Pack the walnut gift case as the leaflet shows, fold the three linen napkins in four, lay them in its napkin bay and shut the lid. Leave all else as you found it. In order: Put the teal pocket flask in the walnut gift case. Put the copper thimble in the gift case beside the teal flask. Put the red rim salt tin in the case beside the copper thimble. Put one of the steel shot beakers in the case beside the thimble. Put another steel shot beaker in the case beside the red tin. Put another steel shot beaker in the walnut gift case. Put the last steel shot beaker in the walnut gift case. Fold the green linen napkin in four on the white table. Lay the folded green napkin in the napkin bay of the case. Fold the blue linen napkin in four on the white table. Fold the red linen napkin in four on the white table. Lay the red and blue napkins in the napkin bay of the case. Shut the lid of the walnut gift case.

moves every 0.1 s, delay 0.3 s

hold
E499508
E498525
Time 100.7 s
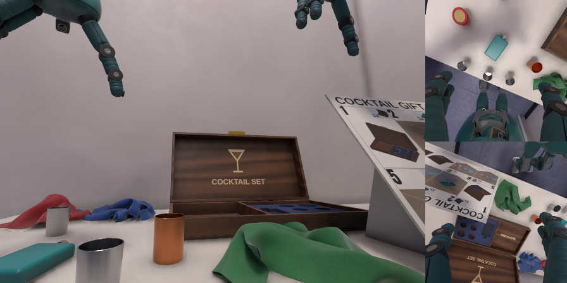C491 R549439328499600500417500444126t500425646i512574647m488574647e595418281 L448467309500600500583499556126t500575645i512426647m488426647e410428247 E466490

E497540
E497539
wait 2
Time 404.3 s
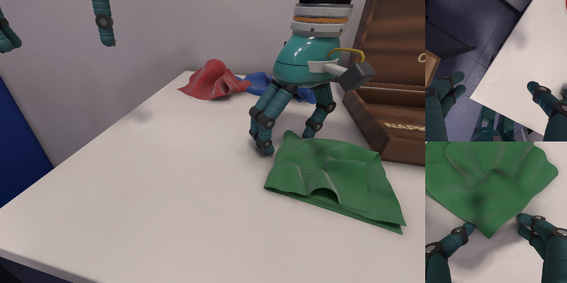C534 R527545322498600499405498468067t500457645i512541646m488541647e571451273 L447509327500600500597500524096t500557646i512444646m488444647e384441289 E514534

hold
Rt500505500i500495500m500495500
Rt500505500i500495500m500495500
Rt500505500i500495500m500495500
Rt500505500i500495500m500495500
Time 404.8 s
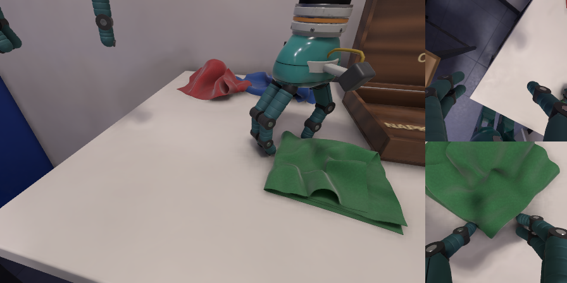C534 R530544319498600499406498466059t500462646i512537647m488537647e576450271 L451507323500600500597500526096t500557646i512444646m488444647e388440284 E514534

Rt500505500i500495500m500495500
Rt500505500i500495500m500495500
Rt500505500i500495500m500495500
Rt500505500i500495500m500495500
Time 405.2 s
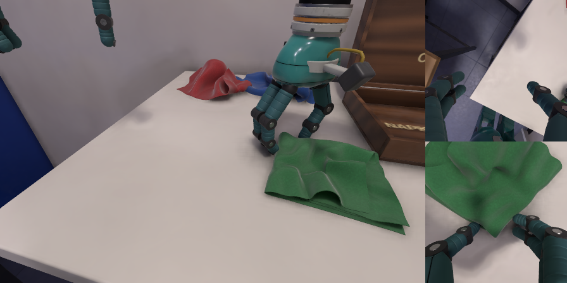C534 R530544319498600499406498466047t500467646i512532647m488532647e576450271 L451507323500600500597500526096t500557646i512444646m488444647e388440284 E514534

Rt500505500i500495500m500495500
Rt500505500i500495500m500495500
Rt500505500i500495500m500495500
Rt500505500i500495500m500495500
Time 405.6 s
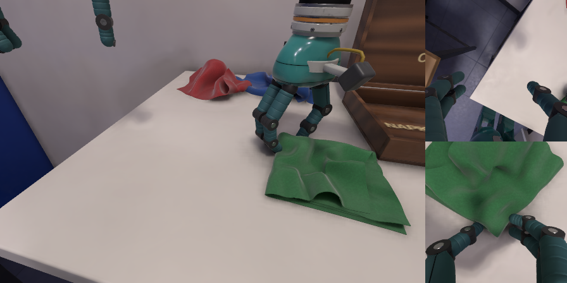C534 R530544319498600499406498466036t500473646i512526647m488526647e576450271 L451507323500600500597500526096t500557646i512444646m488444647e388440284 E514534

Rt500505500i500495500m500495500
Rt500505500i500495500m500495500
Rt500505500i500495500m500495500
R500500500t500505500i500495500m500495500
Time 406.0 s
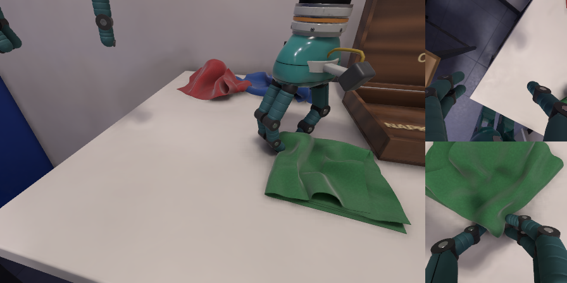C534 R530544319498600499406498466024t500479646i512521647m488520647e576450271 L451507323500600500597500526096t500557646i512444646m488444647e388440284 E514534

Rt500505500i500494500m500495500
Rt500506500i500494500m500495500
Rt500506500i500494500m500495500
Rt500506500i500494500m500494500
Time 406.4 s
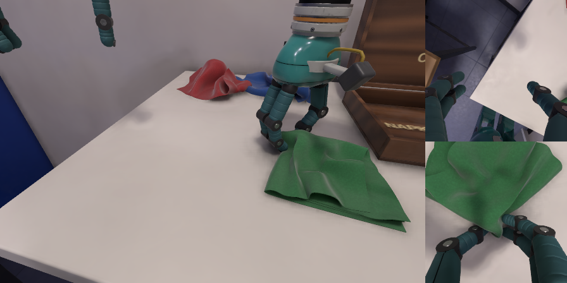C534 R527545322498600499405498468013t500485646i512515647m488514647e571451273 L447509327500600500597500524096t500557646i512444646m488444647e384441289 E514534

Rt500506500i500494500m500494500
Rt500506499i500493499m500494499
Ri500493499m500493499
Rt500502499i500492499m500492499
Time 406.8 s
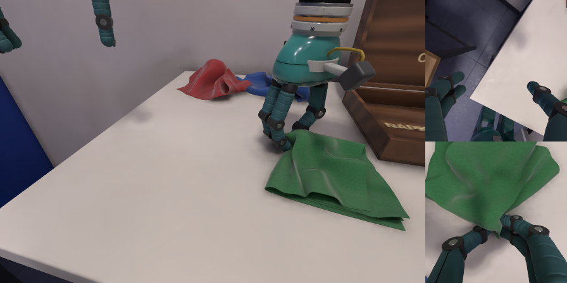C534 R527544322498600499405498468003t500490647i512510648m488509648e571451273 L447509327500600500597500524096t500557646i512444646m488444647e384441289 E514534

Ri500497499m500492499
Rt500510496i500492496m500492496
Rt500520491i500486493m500486493
Rt500528485i500479489m500480489
Rt500529484i500478489m500478488
hold
hold
hold
hold
R500501499
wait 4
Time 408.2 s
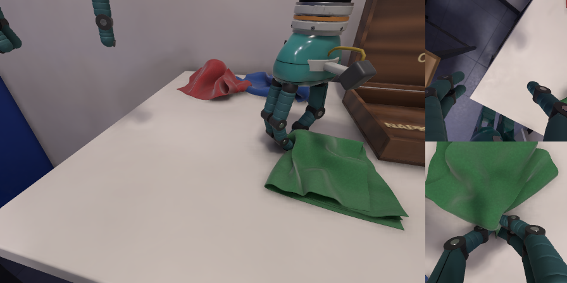C534 R530543319498600500406498466000t500490647i512507648m488507648e576450271 L451507323500600500597500526096t500557646i512444646m488444647e388440284 E514534

hold
hold
hold
R500501499
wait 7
R501501499
hold
hold
hold
hold
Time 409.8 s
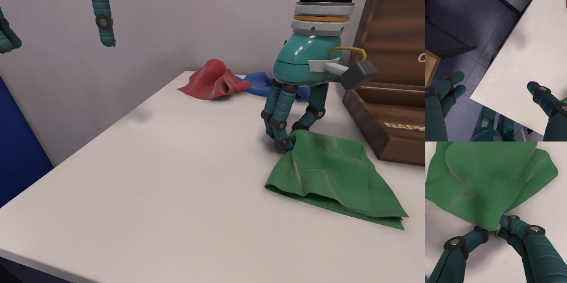C534 R527544321498600499405498468000t500490647i512507648m488507648e571451273 L447509327500600500597500524096t500557646i512444646m488444647e384441289 E514534

R500498499
R501494498
R502488497
R502482496
R502479495501500499500
R502478495
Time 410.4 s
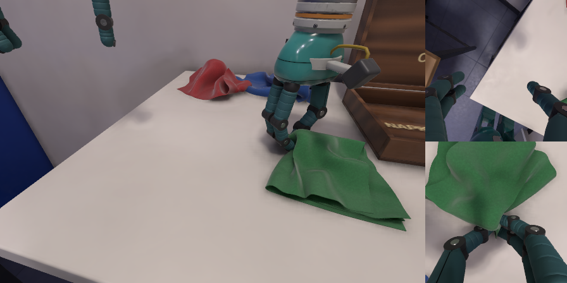C534 R531542318498600499406498466000t500490647i512507648m488507648e577448271 L451507323500600500597500526096t500557646i512444646m488444647e388440284 E514534

R503478494e504482493
R503477493
R504475493
R504474492
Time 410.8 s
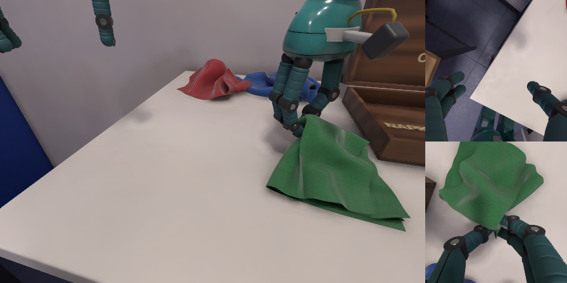C534 R531532316499600500406499466000t500490647i512507647m488507648e579441268 L451507323500600500597500526096t500557646i512444646m488444647e388440284 E514534

R504473492
R505473492
R505473492e505483490
R505473493500498499500e504482489
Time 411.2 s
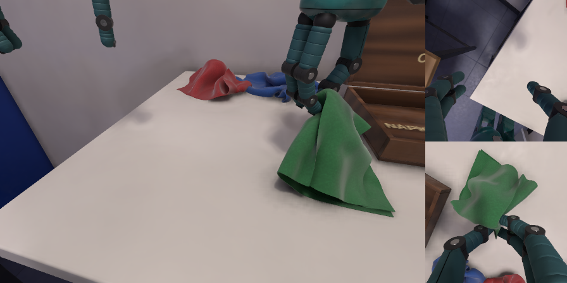C534 R529523315499600501405499468000t500490647i512507647m488507648e578435265 L447509327500600500597500524096t500557646i512444646m488444647e384441289 E514534

R505473494500497499500e505485490
R505473495499496500500e506488490
R506473496499495500500
R507471498500494500500
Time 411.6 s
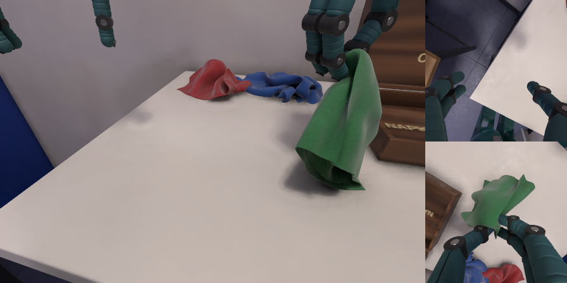C534 R531511312499600501406500466000t500490647i512507647m488507648e581428260 L447509327500600500597500524096t500557646i512444646m488444647e384441289 E514534

R507473498500492500500
R508475500500491500500
R508479501500490499500
R508485502499489499500
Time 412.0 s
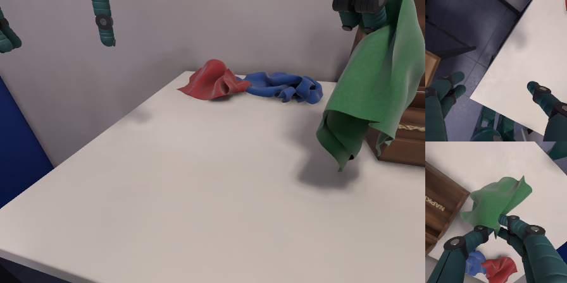C534 R534499310499600500409499458000t500490647i512507647m488507648e584424256 L447509327500600500597500524096t500557646i512444646m488444647e384441289 E514534

R508490503499488500500e502498497
R508495504500488500500
R508497504500489500500
R508499504500489500500
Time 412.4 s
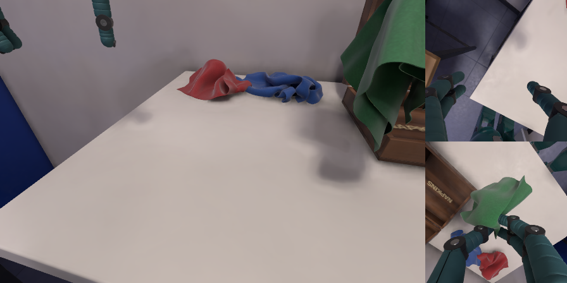C534 R537491310499600500417499444000t500490647i512507647m488507648e585423254 L447509327500600500597500524096t500557646i512444646m488444647e384441289 E514534

R508498504500489500500
R508498504500489499500
R508498504500488499500
R508498504500488500500
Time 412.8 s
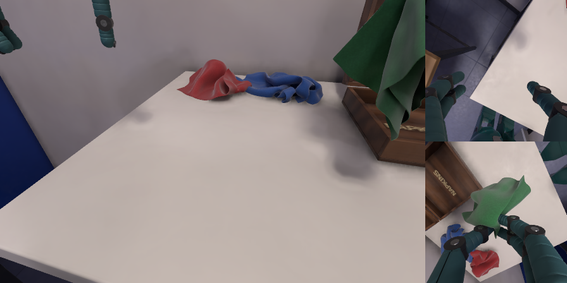C534 R541490312499600500428499431000t500490647i512507647m488507648e587424254 L447509327500600500597500524096t500557646i512444646m488444647e384441289 E514534

R507498503500489500500
R506499503500491500500
R504499502500494500500
R503499501500496500500
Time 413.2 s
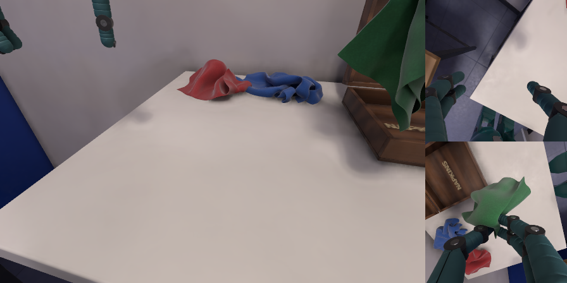C534 R545489313499600500441499419000t500490647i512507647m488507648e589426253 L447509327500600500597500524096t500557646i512444646m488444647e384441289 E514534

hold
hold
hold
hold
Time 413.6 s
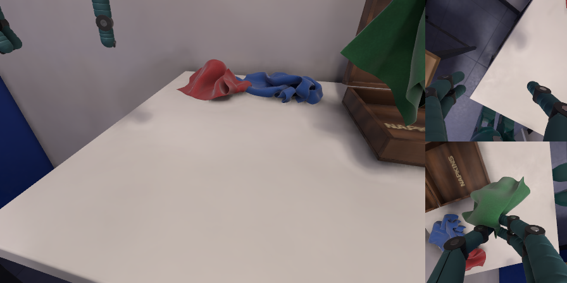C534 R546488314499600500448499415000t500490647i512507647m488507648e589426253 L447509327500600500597500524096t500557646i512444646m488444647e384441289 E514534

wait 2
E492497
R500500501 E469490
E436480
E405470
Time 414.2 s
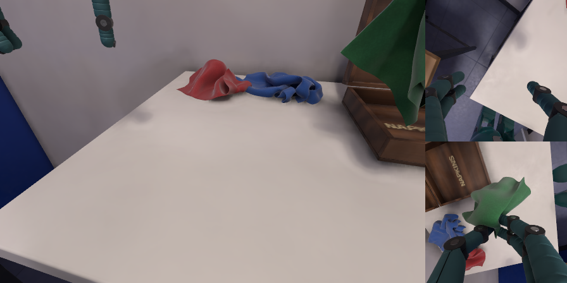C534 R546488314499600500448500415000t500490647i512507647m488507648e589426253 L447509327500600500597500524096t500557646i512444646m488444647e384441289 E514534

E386464
E385464
E403469
E436480
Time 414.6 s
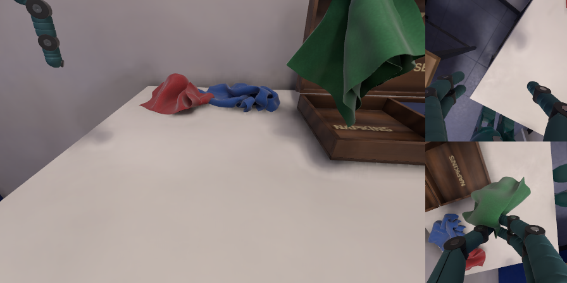C531 R538489316499600500463500407000t500490647i512507647m488507648e591427264 L439510312500600500592500540096t500557646i512444646m488444647e382442264 E498529

hold
hold
hold
hold
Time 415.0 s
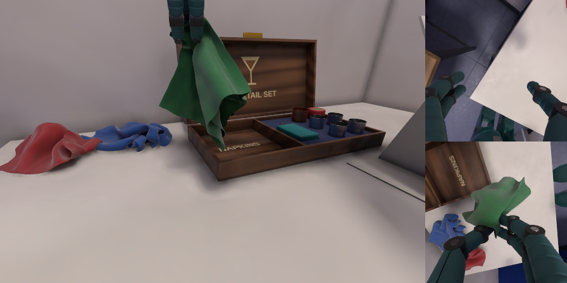C523 R494492325499600499509500400000t500490647i512507647m488507648e564430302 L406513277500600500564500577096t500557646i512444646m488444647e378445208 E476522

hold
hold
R502500501500501500500
R503500503500503500500e502497499
R506500506500505500500e504497499
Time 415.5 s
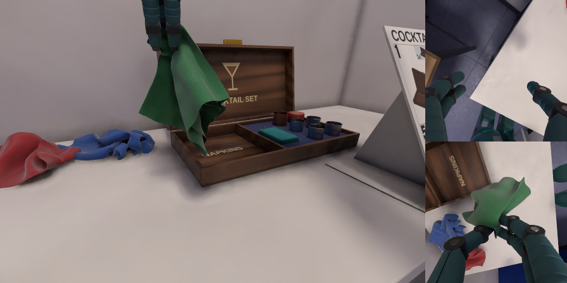C522 R486495323500600499518500402000t500490647i512507647m488507648e559433307 L404515267500600500556500583096t500557646i512444646m488444647e382448196 E474522

R509500509500508500500e506499500
R511499512500510500500e508500500
R512500513500511500500e508500500
R512501513500511500500
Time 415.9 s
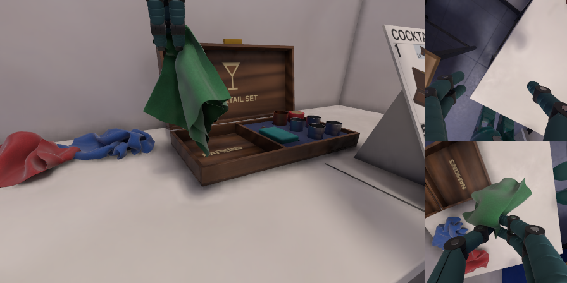C522 R487493326499600499509500400000t500490647i512507647m488507648e558431306 L401514269500600500558500581096t500557646i512444646m488444647e378446198 E474522

R511500512500511500500
R512500513500511500500
R512500513500512500500
R512500513500512500500
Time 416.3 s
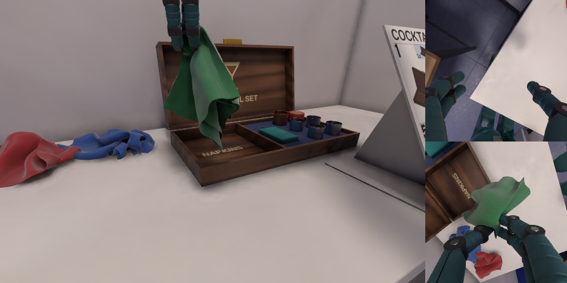C522 R492493332499600499492499400000t500490647i512507647m488507648e562431306 L401514269500600500558500581096t500557646i512444646m488444647e378446198 E474522

R512500513500511500500
R512500512500511500500
R512500512500511500500
R512500513501512500500e504498499
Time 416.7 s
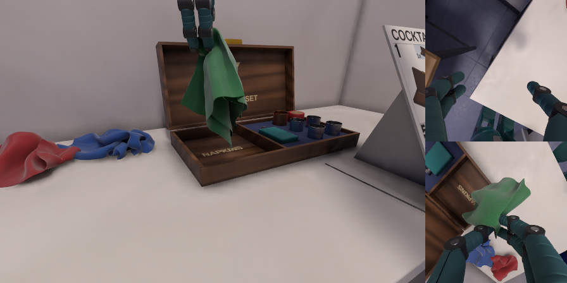C522 R497493337499600499475499403000t500490647i512507647m488507648e565432306 L401514269500600500558500581096t500557646i512444646m488444647e378446198 E474522

R512501513500512499500e503498498
R511501512500511500500
R512501511500511500500
R513502511500511500500
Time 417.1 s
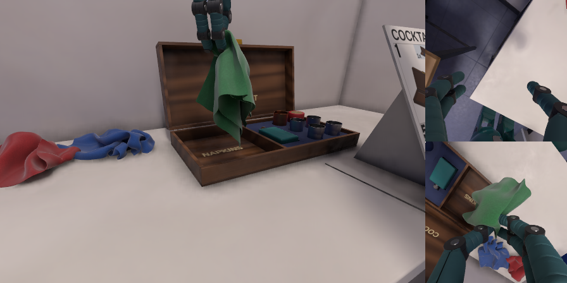C522 R503493343499600500459499409000t500490647i512507647m488507648e567432306 L401514269500600500558500581096t500557646i512444646m488444647e378446198 E474522

R513501511500511500500
R513502511500512500500
R512502511500512500500
R512501511500511500500
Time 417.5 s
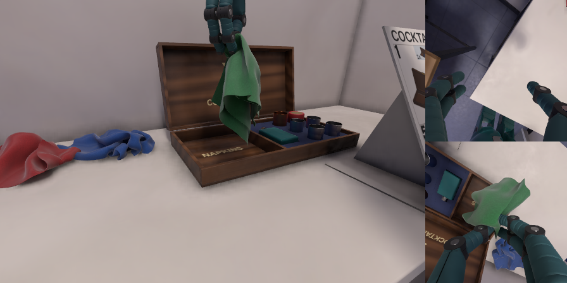C522 R509496347499600499446499416000t500490647i512507647m488507648e572434307 L404515267500600500556500583096t500557646i512444646m488444647e382448196 E474522

R513501510500511500500
R513502510501511500500
R513502511501512499500e503498499
R513501511500512499500e501498499
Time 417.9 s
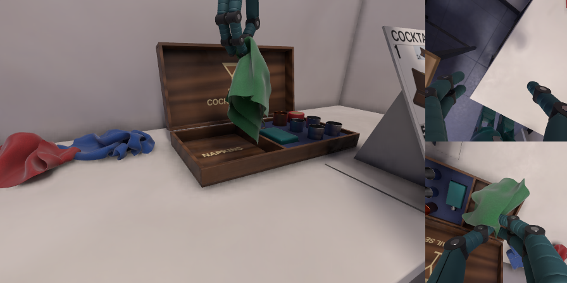C522 R515496352499600499432499427000t500490647i512507647m488507648e574435308 L404515267500600500556500583096t500557646i512444646m488444647e382448196 E474522

R512501511500511500500
R512501511500511501500
R513505510500511500500
R512508510500510500500
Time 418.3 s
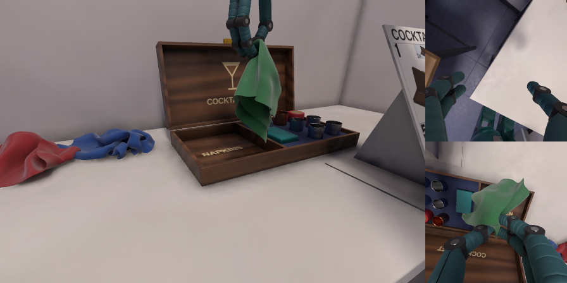C522 R519495357500600500419500441000t500490647i512507647m488507648e574434306 L401513269500600500558500581096t500557646i512444646m488444647e378446198 E474522

R510512508500508500500
R508515506500506500500
R506515504500505500500
R504512503
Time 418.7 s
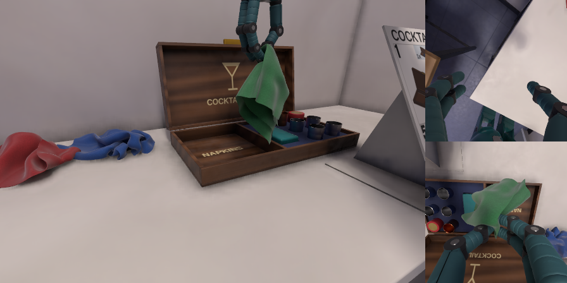C522 R525500361499600499412499452000t500490647i512507647m488507648e577438308 L404515267500600500556500583096t500557646i512444646m488444647e382448196 E474522

R502508502500502500500
R501504501
hold
hold
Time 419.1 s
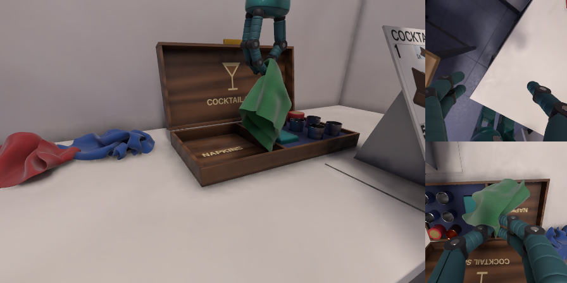C522 R527505363499600499410499456000t500490647i512507647m488507648e578440309 L404515267500600500556500583096t500557646i512444646m488444647e382448196 E474522

hold
hold
hold
hold
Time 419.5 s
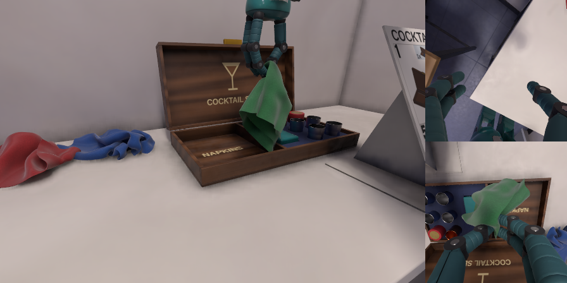C522 R527506363499600500410499457000t500490647i512507647m488507648e578440309 L404515267500600500556500583096t500557646i512444646m488444647e382447196 E474522

R498503500500499500500
R496506500
R494510500500498500500e494501502
R492512501500497500500
R490513501501497500500
R489513501501496501500
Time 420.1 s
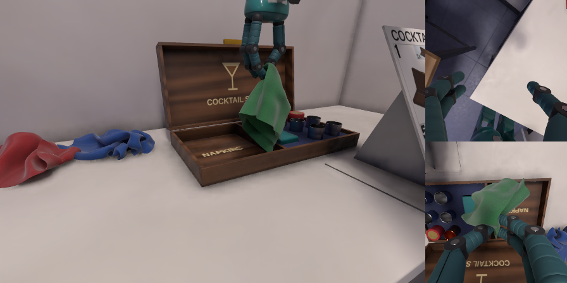C522 R526508363499600500410499456000t500490647i512507647m488507648e577441310 L404515267500600500556500583096t500557646i512444646m488444647e382448196 E474522

R487512500501495501500
R486511501502496501500
R486510501502496501500
R485510501502495501500
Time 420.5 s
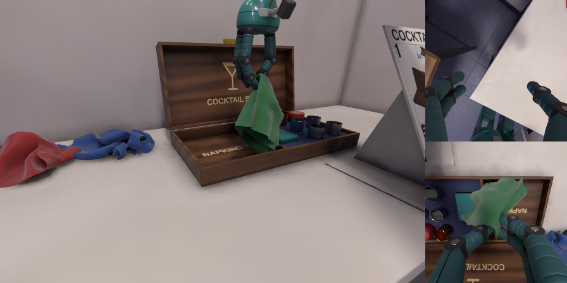C522 R521512363499600500412499452000t500490647i512507647m488507648e572442310 L401514269500600500558500581096t500557646i512444646m488444647e378446198 E474522

R486511501501494501500
R486511502501495501500
R486511502502495501500
R487511501502494501500
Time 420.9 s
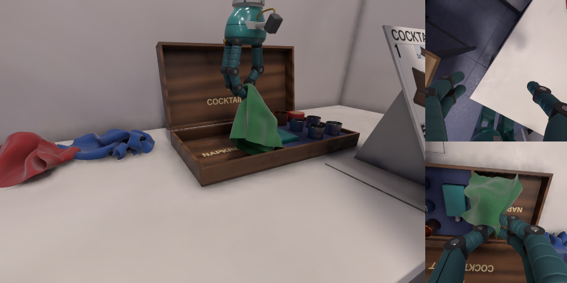C522 R515518363497600503417499444000t500490647i512507647m488507648e570446312 L404515267500600500556500583096t500557646i512444646m488444647e382447196 E474522

R487512501502494502500
R487513502501494502500e490505502
R487513503501494501500
R487512503502494501500
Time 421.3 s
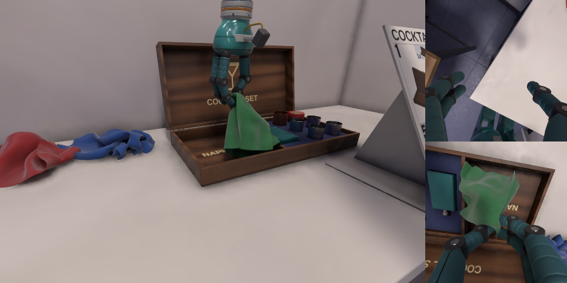C522 R509521364496600505421500439000t500490647i512507647m488507648e564447312 L401514269500600500558500581096t500557646i512444646m488444647e378446198 E474522

R488513502502494501500
R490513502501494501500
R490513502501494502500
R490513502501494502500
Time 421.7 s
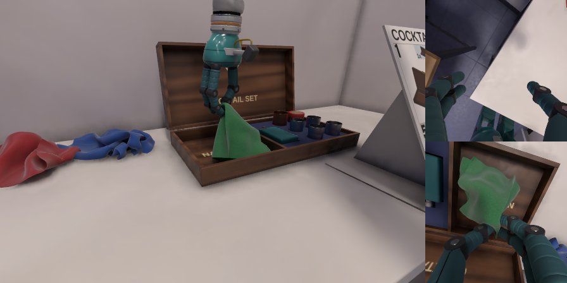C522 R503527365493600507426500432000t500490647i512507647m488507648e560450313 L401514269500600500558500581096t500557646i512444646m488444647e378446198 E474522

R490512502502494502500
R491513502502494501500
R492513502501494501500
R492513502501495502500
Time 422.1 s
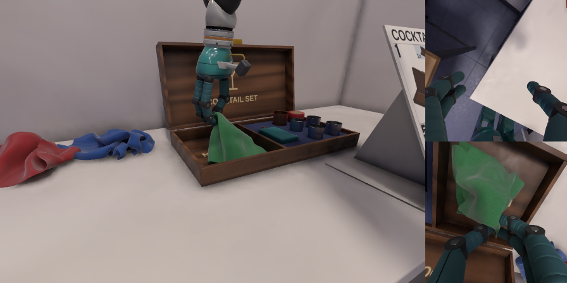C522 R499532366490599507433499426000t500490647i512507647m488507648e557455314 L401514269500600500558500581096t500557646i512444646m488444647e378446198 E474522

R491512502501495502500
R492511502501495501500
R493511502501495501500
R492511501501495501500
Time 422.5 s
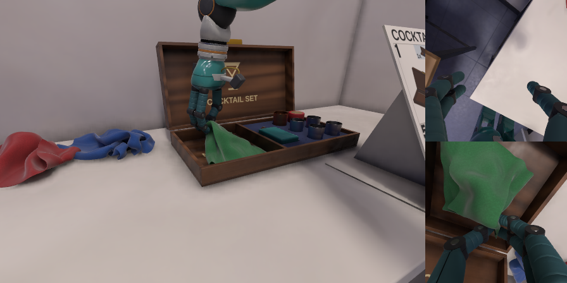C522 R495538367488599508439499421000t500490647i512507647m488507648e555459315 L401514269500600500558500581096t500557646i512444646m488444647e378446198 E474522

R493510502501495501500
R494510502500496501500
R495508501500497501500
R495506501501497500500
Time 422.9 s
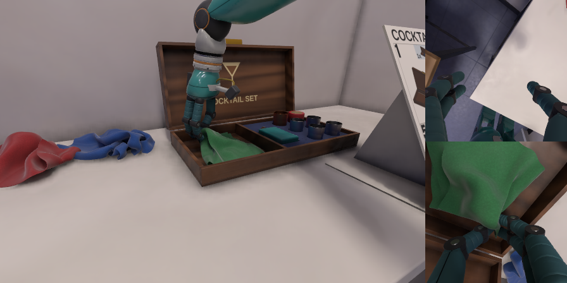C522 R491543368486599509445499416000t500490647i512507647m488507648e552464315 L401514269500600500558500581096t500557646i512444646m488444647e378446198 E474522

R497503501
hold
hold
R501500501t500527484i500479489m500479488
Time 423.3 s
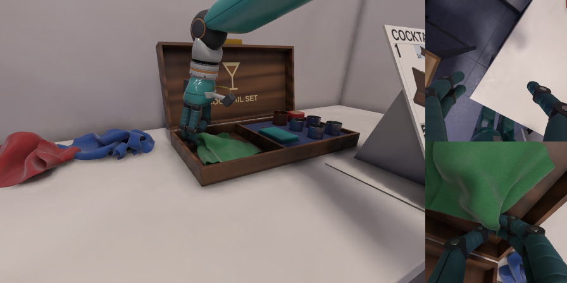C522 R489546369485598509450500414000t500490647i512507647m488507648e550466315 L401514269500600500558500581096t500557646i512444646m488444647e378446198 E474522

R502500502t500516490i500490494m500489493
R502500503t500494497i500510498m500509498
R501500503t500479499i500518499m500517499
R501500503t500475500i500523500m500522500
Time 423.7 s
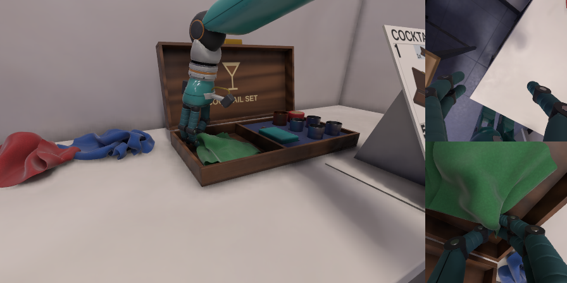C522 R490546369485598509450500414000t500490646i512507647m488507648e550466315 L401514269500600500558500581096t500557646i512444646m488444647e378446198 E474522

R502499502i500519501m500519500
R501499502t500493500i500510500m500514500
R500500502i500504500m500512500
R500501502499500500500m500509500e497499499
